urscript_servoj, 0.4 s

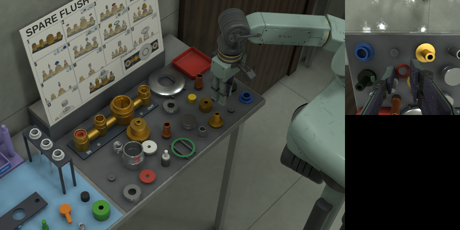R joints 80 98 -71 131 -71 99 -127, 555 -75 68, 0 0 -100, -3 100 0, 25. Torso joints 569. Camera -94 815 1246, 45 -47 -76, -70 -72 4
servoj([1.3913, 1.7101, -1.2319, 2.2911, -1.2389, 1.7259, -2.2176])
rq_move(201)
set_torso([0.569])

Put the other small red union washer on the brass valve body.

servoj([1.0762, 1.8087, -1.2667, 2.0332, -1.2183, 1.7255, -2.1464])
rq_move(205)
